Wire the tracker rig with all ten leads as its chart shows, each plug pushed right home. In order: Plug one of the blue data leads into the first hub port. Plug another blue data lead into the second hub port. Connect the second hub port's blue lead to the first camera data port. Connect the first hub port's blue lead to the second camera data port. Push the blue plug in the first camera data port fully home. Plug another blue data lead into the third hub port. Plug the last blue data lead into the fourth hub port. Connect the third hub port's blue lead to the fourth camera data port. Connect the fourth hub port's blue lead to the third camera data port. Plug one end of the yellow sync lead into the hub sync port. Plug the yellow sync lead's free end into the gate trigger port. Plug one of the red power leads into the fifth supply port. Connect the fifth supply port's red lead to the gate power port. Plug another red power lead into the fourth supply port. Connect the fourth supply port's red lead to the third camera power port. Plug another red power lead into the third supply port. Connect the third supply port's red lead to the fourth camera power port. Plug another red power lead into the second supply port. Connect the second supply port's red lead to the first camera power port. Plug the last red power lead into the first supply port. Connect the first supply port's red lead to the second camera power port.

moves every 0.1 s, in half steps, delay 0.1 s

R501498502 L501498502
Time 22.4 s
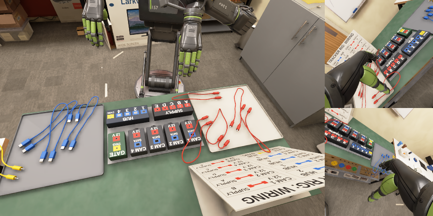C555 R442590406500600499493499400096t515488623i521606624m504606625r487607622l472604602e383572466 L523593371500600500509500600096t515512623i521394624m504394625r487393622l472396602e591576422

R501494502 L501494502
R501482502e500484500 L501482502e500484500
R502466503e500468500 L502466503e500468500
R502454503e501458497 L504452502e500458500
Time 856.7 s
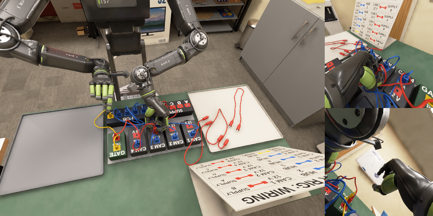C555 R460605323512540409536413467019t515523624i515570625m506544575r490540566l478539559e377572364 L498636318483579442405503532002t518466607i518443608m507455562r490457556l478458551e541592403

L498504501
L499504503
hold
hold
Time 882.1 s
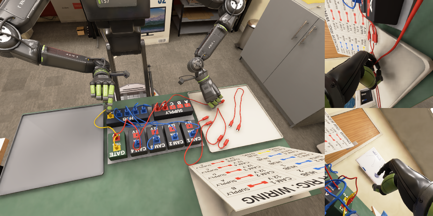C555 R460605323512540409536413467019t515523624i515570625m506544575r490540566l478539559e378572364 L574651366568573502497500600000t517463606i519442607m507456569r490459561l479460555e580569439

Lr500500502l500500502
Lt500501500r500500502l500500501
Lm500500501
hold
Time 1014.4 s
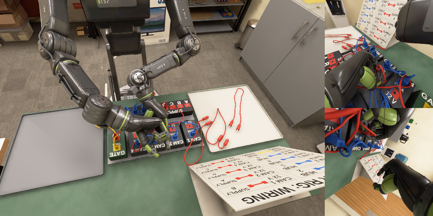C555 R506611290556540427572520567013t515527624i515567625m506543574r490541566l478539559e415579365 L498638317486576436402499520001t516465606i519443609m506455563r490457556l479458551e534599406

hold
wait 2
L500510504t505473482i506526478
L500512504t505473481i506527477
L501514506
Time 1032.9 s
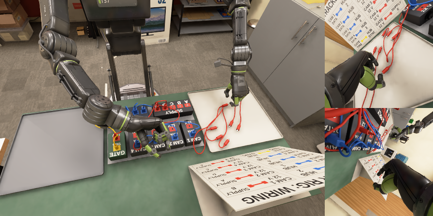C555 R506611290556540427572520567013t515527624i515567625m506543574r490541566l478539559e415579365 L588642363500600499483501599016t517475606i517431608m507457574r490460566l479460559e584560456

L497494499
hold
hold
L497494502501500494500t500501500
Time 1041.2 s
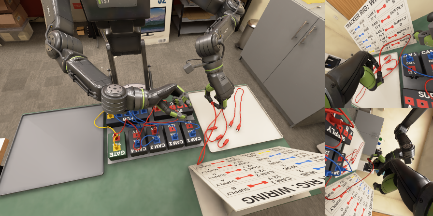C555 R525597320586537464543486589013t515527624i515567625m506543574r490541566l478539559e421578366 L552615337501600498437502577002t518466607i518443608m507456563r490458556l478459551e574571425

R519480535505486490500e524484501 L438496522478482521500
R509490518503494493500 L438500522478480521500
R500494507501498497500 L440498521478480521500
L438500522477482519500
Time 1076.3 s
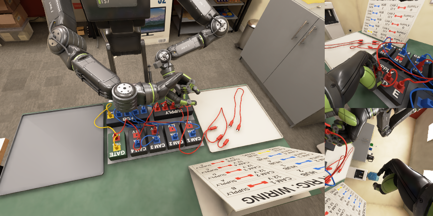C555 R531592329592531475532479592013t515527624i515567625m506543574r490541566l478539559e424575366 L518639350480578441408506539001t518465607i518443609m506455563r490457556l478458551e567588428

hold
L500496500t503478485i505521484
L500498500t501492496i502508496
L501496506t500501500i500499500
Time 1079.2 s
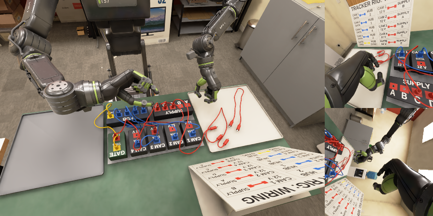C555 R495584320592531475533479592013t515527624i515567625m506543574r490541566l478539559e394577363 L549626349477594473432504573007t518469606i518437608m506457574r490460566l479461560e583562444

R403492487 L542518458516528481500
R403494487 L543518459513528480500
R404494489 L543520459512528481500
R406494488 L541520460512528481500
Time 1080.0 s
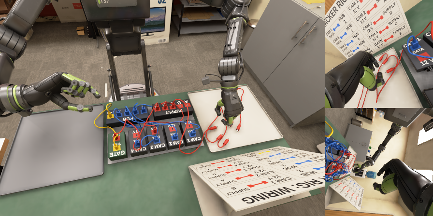C555 R454582313592531475532478592013t515527624i515567625m506543574r490541566l478539559e372578368 L569635332498600499469500595007t518469606i518437608m506457574r490460566l479461560e577562427

hold
hold
R499498503
hold
hold
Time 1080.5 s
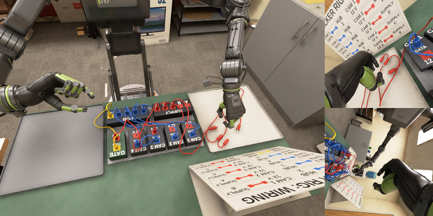C555 R452582313592531475532478592013t515527624i515567625m506543574r490541566l478539559e372578368 L570636331500600500471500596007t518469606i518437608m506457574r490460566l479461560e577561426

L499498503t500501501i500498502
Lt500508509i498490511
Lt501521517i497475517
Lt498535516i497466514
Lt500533508i500473505
Lt497522500i501483498
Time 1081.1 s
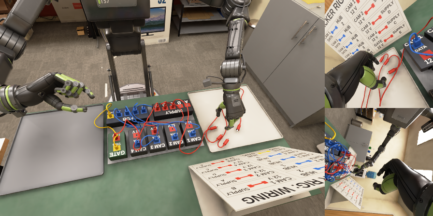C555 R453582313592531475532478592013t515527624i515567625m506543574r490541566l478539559e372578368 L570636331500600500471500596041t518490623i514411625m506457574r490460566l479461560e577561426

Lt498510497
Lt498504499i500494498
hold
L498498501500498500500t500488502i500509501
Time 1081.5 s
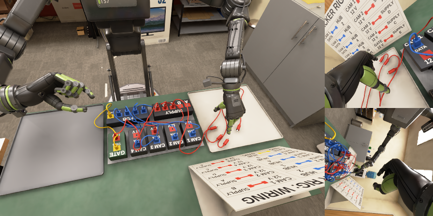C555 R453582313592531475532478592013t515527624i515567625m506543574r490541566l478539559e372578368 L570636331500600500471500596070t515512623i515397625m506457574r490460566l479461560e577561426

L498498497501494497500t500483502i500512501
L499498491501488497500t500485501i500511500
L501498483501482497500t500490499
L505500478502476496500t500491499i500507499
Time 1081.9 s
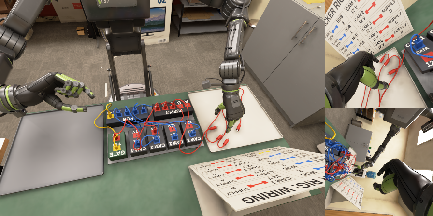C555 R453582313592531475532478592013t515527624i515567625m506543574r490541566l478539559e372578368 L570636330501600500467500594049t515497625i515410626m506457574r490460566l479461560e576562425

L503502475501472494500t500487500i500511500
L503500475501472494500t500487500i500512500
L502500477502472496500t500489500i500512500
L503500479502476496500t500491500i500512500
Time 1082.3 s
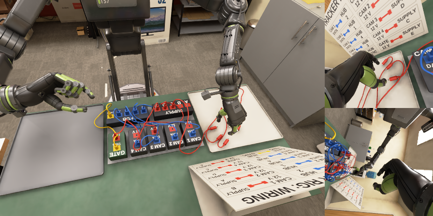C555 R453582313592531475532478592013t515527624i515567625m506543574r490541566l478539559e372578368 L571637324503600502449500586030t515484624i515420626m506457574r490460566l479461560e572564417

L501500483502482496500t500492500i500512500
L501498490501488497500t500491500i500505500
L499498498499494498500t500497500i500506500
L499498503t500497500
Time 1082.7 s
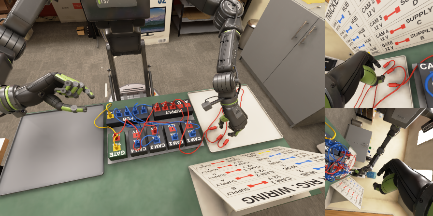C555 R452582313592531475532478592013t515527624i515567625m506543574r490541566l478539559e372578368 L572637320505600504436500577012t515472624i515433626m506457574r490460566l479461560e567565411

Lt501494498i501509498m500500499r500500499
Lt500499500i500501500m500499500
Lt500499500
Li499497501m500500501
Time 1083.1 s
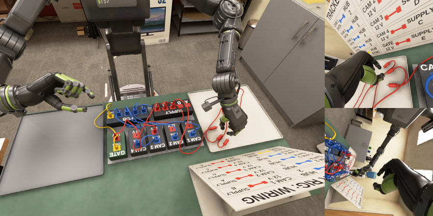C555 R452582313592531475532478592013t515527624i515567625m506543574r490541566l478539559e372578368 L572637320505600504436500577007t516469624i516438625m506456574r490460566l479461560e567566411

hold
hold
hold
Lr500500501
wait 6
L501498502
hold
hold
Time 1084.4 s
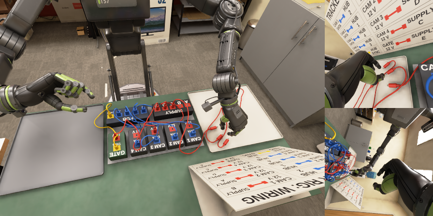C555 R452582313592531475532478592013t515527624i515567625m506543574r490541566l478539559e372578368 L572637320505600504436500577008t516469624i515437626m506457575r490460566l479460560e567566411

L496504500
L490514499500502500500
L485526495
L484534493500502500500
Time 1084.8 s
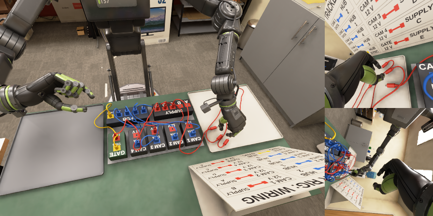C555 R452582313592531475532478592013t515527624i515567625m506543574r490541566l478539559e372578368 L571640320505600504437500578008t516469624i515437626m506457575r490460566l479460560e566566410

L488532496
L492522498
L496516500
L497514502
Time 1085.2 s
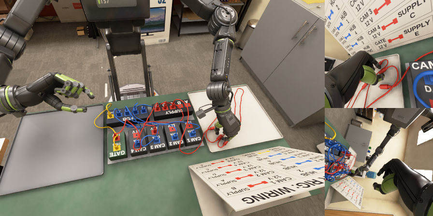C555 R452582313592531475532478592013t515527624i515567625m506543574r490541566l478539559e372578368 L569647318505600504437500578008t516469624i515437626m506457575r490460566l479460560e563570408

L499508503
L501502502
L499502503
hold
Li500499500
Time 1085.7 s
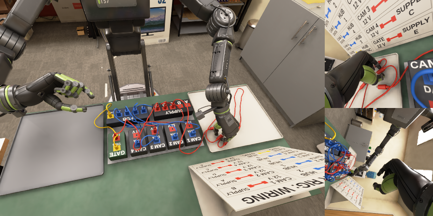C555 R452582313592531475532478592013t515527624i515567625m506543574r490541566l478539559e372578368 L569648318505600504437500578007t516469624i515437625m506457575r490460566l479460560e562572407

hold
Lt499496500i500505500
L499500503i500504500
L499498503t500496500i501505500
Lt500496500i501507500
Lt500496500
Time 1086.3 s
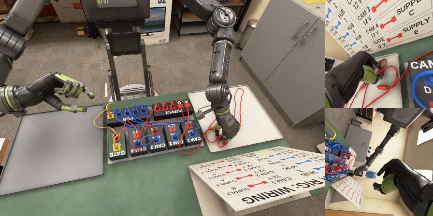C555 R452582313592531475532478592013t515527624i515567625m506543574r490541566l478539559e372578368 L569648318505600504437500578003t515466624i515439626m506457575r490460566l479460560e562571407

Lt500498500i500503499
Lt500495498i501509497m500500499r500500499
Lt501490497i502514496m500500497r500500497l500500498
Lt501489496i503516495l501500497
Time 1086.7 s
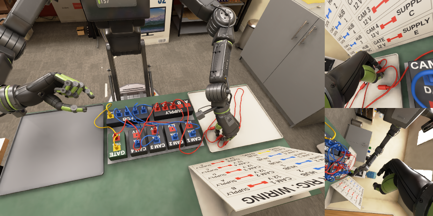C555 R452582313592531475532478592013t515527624i515567625m506543574r490541566l478539559e372578368 L569648318505600504437500578000t515464624i515440626m506457574r490460566l479460560e562571407

Lm500500497r500500497
Lt501490497m500500497r500500497l501499497
Lt501490497m500500497r500500497
Lt501489497i502516495m500500497r500500497l500500498
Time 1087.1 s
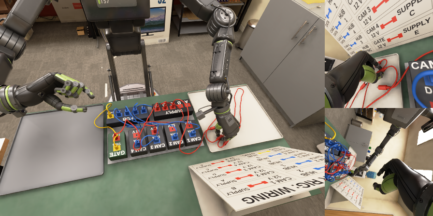C555 R452582313592531475532478592013t515527624i515567625m506543574r490541566l478539559e372578368 L569648318505600504437500578000t515463624i516441627m506456571r490460563l479460556e562571407

L496496505m500500497r500500497l500500498
L497488507i502516494m500500497l500500498e502490496
L499478506t501488496m500500497r500499497l500499498
L499468506
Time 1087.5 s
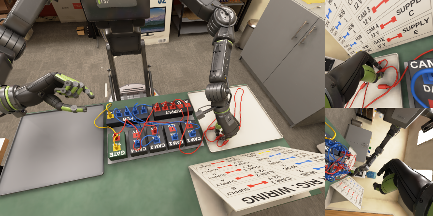C555 R452582313592531475532478592013t515527624i515567625m506543574r490541566l478539559e372578368 L569647319505600504437500578000t515464625i516443626m506456567r490460559l479460553e563569408

L497460507m500500497l500499498
L500462507
L498472508m500499498r500499499
L499484506
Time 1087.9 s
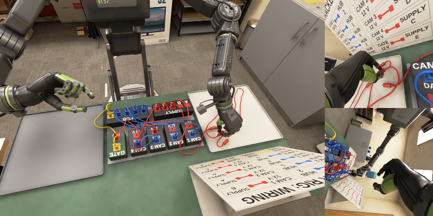C555 R452582313592531475532478592013t515527624i515567625m506543574r490541566l478539559e372578368 L569640320505600504437500578000t515464625i516443626m507456564r490459557l478458551e566566410

hold
Lr499498499
hold
hold
L498496501
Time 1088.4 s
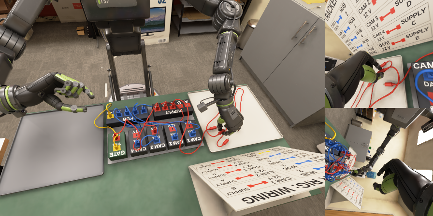C555 R452582313592531475532478592013t515527624i515567625m506543574r490541566l478539559e372578368 L569639320505600504437500578000t515464625i516443626m507455563r490457556l478458551e566566410

Le494516499
Le494530506
Le493532507
Le491528505
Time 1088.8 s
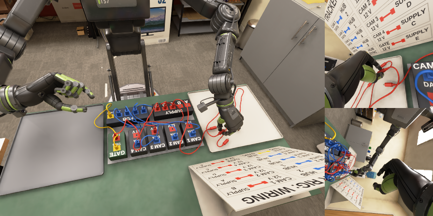C555 R452582313592531475532478592013t515527624i515567625m506543574r490541566l478539559e372578368 L569638320505600504437500578000t515464625i516443626m507455563r490457556l478458551e565571411

L503492505499502498500
L510484508499504498500
L522464512500506500500
L529448517500508500500
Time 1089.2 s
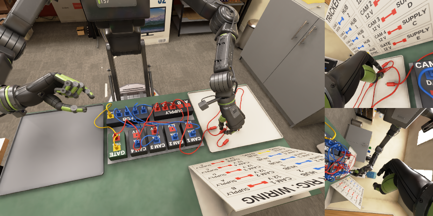C555 R452582313592531475532478592013t515527624i515567625m506543574r490541566l478539559e372578368 L571635321506600504440500580000t515464625i516443626m507455563r490457556l478458551e567571414

L544446522500512500500
L557454524500516500500
L572466526500520500500
L585480527501524502500
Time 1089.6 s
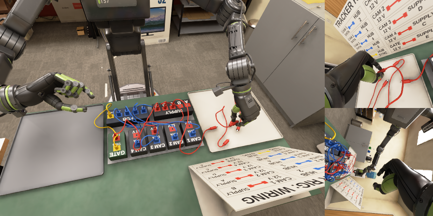C555 R452582313592531475532478592013t515527624i515567625m506543574r490541566l478539559e372578368 L583625326507600503449500586000t515464625i516443626m507455563r490457556l478458551e574566422

L594494526501524502500
L592510528500524500500
L587526526500524500500
L581542525499522498500
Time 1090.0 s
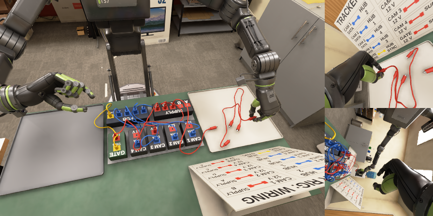C555 R453582313592531475532478592013t515527624i515567625m506543574r490541566l478539559e372578368 L604628331506600503466499594000t515464625i516443626m507455563r490457556l478458551e576566426

L569554523499518498500
L555556517499514498500
L538552512499510498500
L520548509
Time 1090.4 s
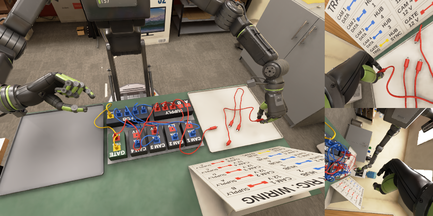C555 R453582313592532475532478592013t515527624i515567625m506543574r490541566l478539559e372578368 L616639335506600501475500597000t515464625i516443626m507455563r490457556l478458551e573570422

L510536505
L502526503
L494518506
L493510507
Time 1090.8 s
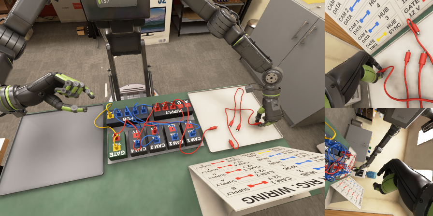C555 R453582313592531475532478592013t515527624i515567625m506543574r490541566l478539559e372578368 L618648335507600501476500597000t515464625i516443626m507455563r490457556l478458551e563574410

L494502506
hold
hold
Lt502488496
Lt501494498i501507498
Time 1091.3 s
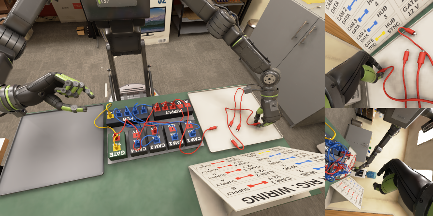C555 R452582313592531475532478592013t515527624i515567625m506543574r490541566l478539559e372578368 L618648335507600501476501597000t514464625i516443626m507455563r490457556l478458551e563574411

Lt500501500i500499500
Lt500502500i500497500
L498498504t500504500i499496500e485496479
L498494504t500510500i499490499m500501503r500502502l500501502e491496482
L497484502t501510500i499489499m500500504r500501504l501503503e510500508
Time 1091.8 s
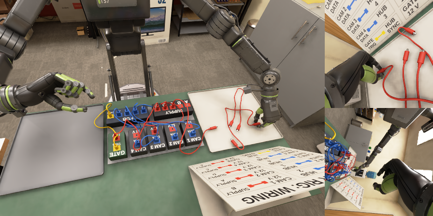C555 R453582313592531475532478592013t515527624i515567625m506543574r490541566l478539559e372578368 L618648335507600501476500597005t514468625i516440626m507455563r490457556l478458551e562574409

L499466503t501506499i500492499m500503506r500502507l501502505e537498541
L498452504t501501500i500499500m500501507e545490550
L487442506t500498500m500500504r500500504l500500502e544484553
L472430501m500500503r500500502l500500502e542476549
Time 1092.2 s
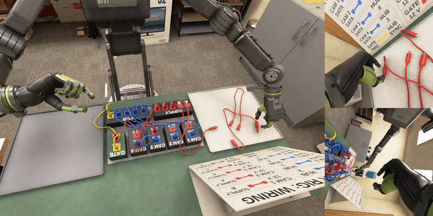C555 R453582313592531475532478592013t515527624i515567625m506543574r490541566l478539559e372578368 L619643335507600502476500597016t515475624i515431625m507458569r490459562l479461556e568573417

L450436498500498500500m500500502r500500502
L424448495500496500500r500500502
L408460496499496503500m500499502r500500502l501500502
L401466496499496503500
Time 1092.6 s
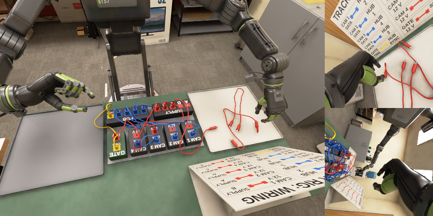C555 R453582313592531475532478592013t515527624i515567625m506543574r490541566l478539559e372578368 L609630335508600502475500597014t515474624i515432625m507457573r490459565l478461558e577568429

L400482494501496502500r500501501
L400498491500496500500
L402514490500494500500
L407522490
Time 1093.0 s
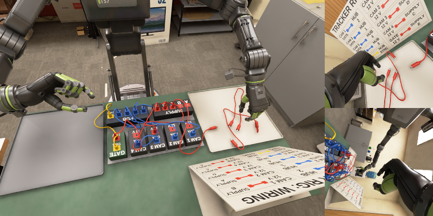C555 R453582313592531475532478592013t515527624i515567625m506543574r490541566l478539559e372578368 L587626333507600502472500596014t515474624i515432625m507457574r490460566l479461559e578567432

L424522491501496502500e485514476
L447516495
L470506497498498501500
hold
